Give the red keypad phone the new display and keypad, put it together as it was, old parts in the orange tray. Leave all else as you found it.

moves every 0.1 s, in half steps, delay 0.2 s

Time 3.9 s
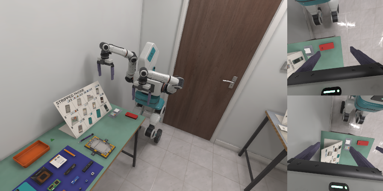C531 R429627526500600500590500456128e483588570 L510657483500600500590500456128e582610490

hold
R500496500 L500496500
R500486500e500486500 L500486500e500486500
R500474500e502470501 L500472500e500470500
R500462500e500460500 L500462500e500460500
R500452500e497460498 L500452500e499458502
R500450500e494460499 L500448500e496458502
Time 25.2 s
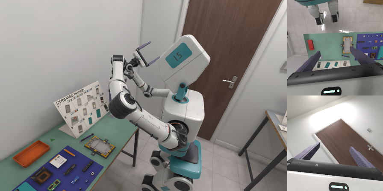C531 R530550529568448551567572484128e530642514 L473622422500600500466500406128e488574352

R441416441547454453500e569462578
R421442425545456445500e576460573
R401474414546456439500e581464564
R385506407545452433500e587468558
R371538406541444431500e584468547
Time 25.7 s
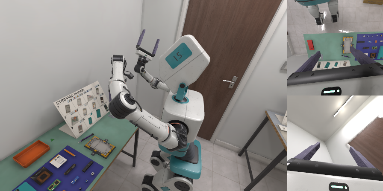C531 R514527514513409539585530544128e550631534 L473622422500600500466500406128e488574352

R374556417532436435500e574474535
R391556436518432444500e558482524
R411546454507432451500
R424536471499434458500
R435528484490436460500
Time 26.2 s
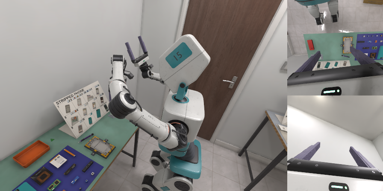C531 R482539492448415497544471585128e567625543 L473622422500600500466500406128e488574352

R445522492483438461500e513498505
R454520497479442460500e511492504
R462522502478446458500e508494502
R472524505476448457500e508498502
R477530508475450456500
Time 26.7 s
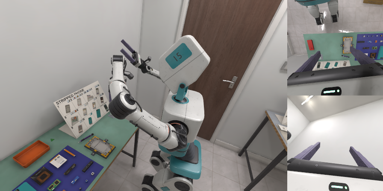C531 R466547488429437469477480595128e570625544 L473621422500600500466500406128e488574352

R484530507476454454500
R493534505476458452500e506494501
R498536503479462451500e500496500
R500544500482464451500e500496500
R503550495487468454500e500496500
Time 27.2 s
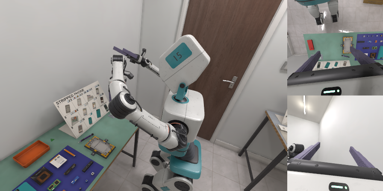C531 R462555489425460448437521575128e571625544 L473622422500600500466500406128e488574352

R504560489495472456500e494494499
R502570480505476459500e488492498
R500582475514478462500
R499596469524480465500
R497610464536482470500
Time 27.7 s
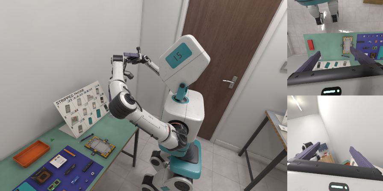C531 R463572486431488429435553555128e569623544 L473622422500600500466500406128e488575352

R496626466546482476500
R499638469555480480500
R503640479562480484500e470474488
R508632491562478487500e473470487
R512620502557476489500e469470485
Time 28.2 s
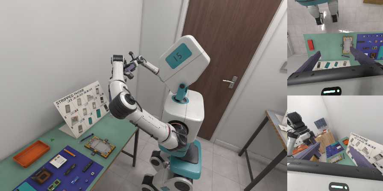C531 R462606477447536423437544564128e561619541 L473622422500600500466500406128e488574352

R514608515554478489500e476474486
R517594526553478488500e474478485
R522584531548478488500e478476485
R521572535545480489500
R520560541542482487500
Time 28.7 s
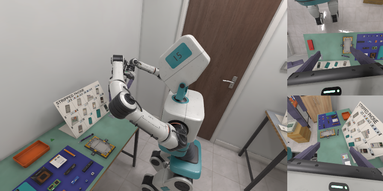C531 R466637481468576444426516565128e555612537 L473621422500600500466500406128e488574352

R521550544537482487500
R521542544535484487500e488476489
R520532541532486488500
R519524540529488489500
R518520538527490490500
